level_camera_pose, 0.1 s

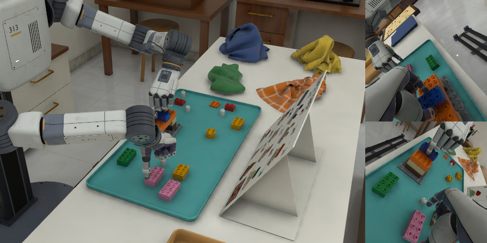R -64 744 962, 0 100 0, 37 0 93, 54, tips 15 -1 124, 15 93 125, 6 43 74, -10 40 66, -22 40 60. L -62 708 1181, -1 100 0, 39 1 92, 15, tips 16 -26 124, 16 -67 125, 6 -45 62, -10 -43 56, -22 -41 51. Camera 800, 1 53 85, 100 -2 0
R484686491500600500537500593054t500500500i500500500m500500500r500500500l500500500 L485677545499600500539501592015t500500500i500500500m500500500r500500500l500500500

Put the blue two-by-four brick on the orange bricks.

R484686490500600500537500593054t500501500m500500499 L485677545499600500539500592016t500502500i500498500l501500500
